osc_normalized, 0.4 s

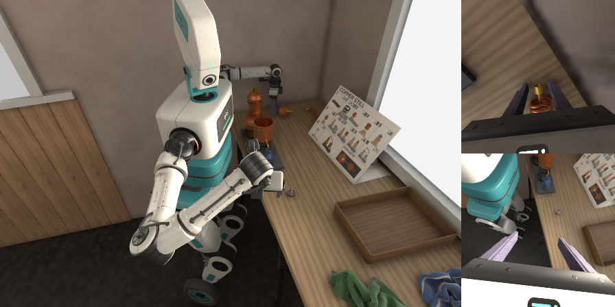R 318 -257 268, -7 52 -85, 99 12 0, 108. L 245 661 23, 0 0 -100, 1 100 0, 52. Base. Camera 424 -856 914, -24 74 -62, 97 25 -6

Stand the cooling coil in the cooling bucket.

[0.000, 0.000, 0.000, 0.000, 0.000, 0.000, -0.69, 0.001, 0.000, -0.018, 0.000, 0.000, 0.000, 0.81, 0.000, 0.000, 0.000]
